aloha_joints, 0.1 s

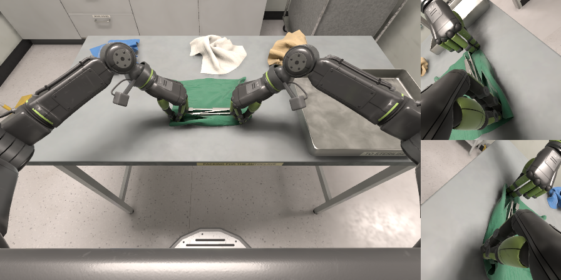R joints 63 40 -68 94 95 -66 -45, 467 -97 840, 1 0 -100, 1 100 0, 0, tips 14 43 125, 22 48 125, 7 50 127, -10 40 63, -21 39 56. L joints 58 37 -59 90 91 -73 -48, 478 101 838, 0 -1 -100, 0 100 -1, 0, tips 15 -39 126, 24 -49 125, 7 -50 127, -10 -40 66, -22 -39 60. Torso joints 371. Base. Head 0 58. Camera 92 0 1325, 53 0 -85, 0 -100 0
[1.004, 0.644, -1.032, 1.568, 1.595, -1.270, -0.841, 0.00, 0.015, -0.039, 0.126, 0.024, -0.049, 0.125, 0.007, -0.050, 0.127, -0.010, -0.040, 0.066, -0.022, -0.039, 0.060, 1.096, 0.700, -1.190, 1.635, 1.652, -1.160, -0.789, 0.00, 0.014, 0.043, 0.125, 0.022, 0.048, 0.125, 0.007, 0.050, 0.127, -0.010, 0.040, 0.063, -0.021, 0.039, 0.056, 0.371, 0.000, 0.000, 0.000, -0.002, 1.013]

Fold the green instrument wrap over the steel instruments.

[1.004, 0.644, -1.033, 1.567, 1.595, -1.270, -0.841, 0.00, 0.019, -0.070, 0.111, 0.020, -0.037, 0.120, 0.004, -0.034, 0.117, -0.010, -0.040, 0.063, -0.021, -0.039, 0.058, 1.095, 0.700, -1.190, 1.635, 1.652, -1.160, -0.790, 0.00, 0.019, 0.077, 0.110, 0.019, 0.034, 0.119, 0.004, 0.034, 0.117, -0.010, 0.040, 0.060, -0.021, 0.039, 0.055, 0.371, 0.000, 0.000, 0.000, -0.002, 1.012]
